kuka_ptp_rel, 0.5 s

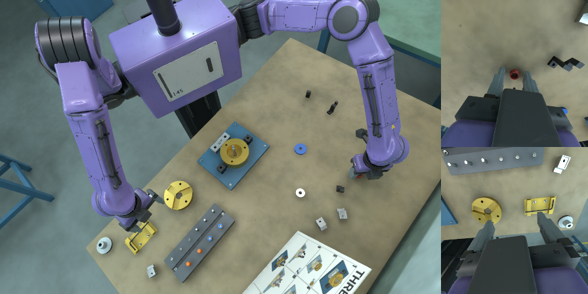R joints 157 -11 -16 127 38 -43 -48, 399 -310 132, 0 0 -100, 45 -89 0, 94. L joints 118 29 16 76 -23 -56 0, 574 356 19, 0 0 -100, -40 -92 0, 41. Torso joints 785. Base. Camera 678 -68 898, -44 6 -90, 43 89 -15

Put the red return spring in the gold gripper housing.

L: GRIP(16.2)
